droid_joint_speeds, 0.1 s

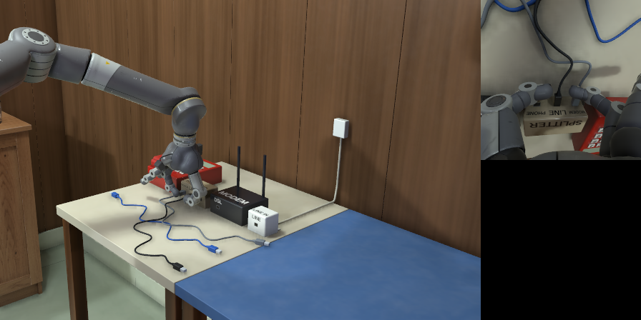R joints -33 76 -61 75 -79 -81 76, 745 46 806, 7 16 -98, 1 99 16, 25, tips 0 -25 157, 30 125 157, 0 23 160, -30 124 157. Torso joints 762. Base. Camera -274 -1014 1409, 73 61 -31, 65 -76 3

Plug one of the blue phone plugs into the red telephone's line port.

[-0.19, -0.17, -0.10, 0.23, -0.10, -0.03, -0.06, 0.84, 0.000, 0.000, 0.000, 0.000, 0.000, 0.000, 0.000, 0.000, 0.000, 0.000, 0.000, 0.000, 0.000, 0.000, 0.000, 0.00]
